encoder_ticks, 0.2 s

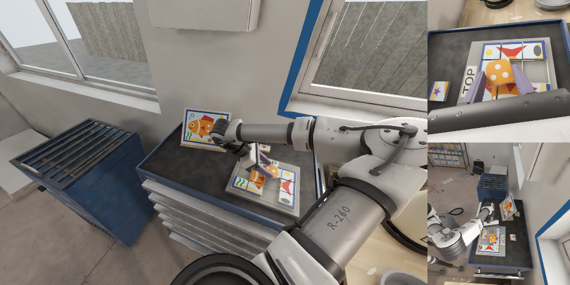R joints 55 115 -101 123 -95 114 155, 637 -137 1025, -3 -77 -64, -100 4 -1, 49. Torso joints 668. Base. Camera 253 11 1468, 74 9 -66, 13 -99 0
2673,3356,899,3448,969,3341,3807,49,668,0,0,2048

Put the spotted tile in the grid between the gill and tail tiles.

2667,3359,876,3423,1036,3351,3889,39,668,0,0,2048
